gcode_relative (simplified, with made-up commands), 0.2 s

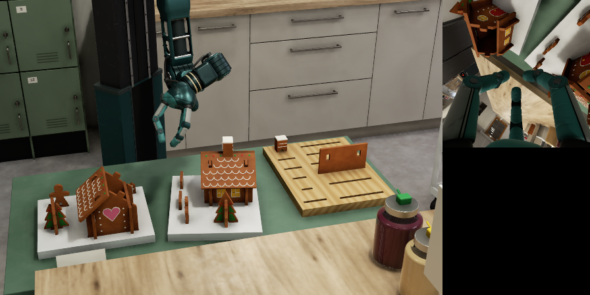R 282 -310 221, 9 -63 -77, 81 50 -31, 27, tips 0 -22 153, 19 11 152, -19 11 153. Base. Camera 1235 -1546 1030, -47 74 -47, 84 53 -1

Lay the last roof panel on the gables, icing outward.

G91 G1 X27.8 Y47.7 Z5.7 A2.8 B2.9 C15.3 S26.4
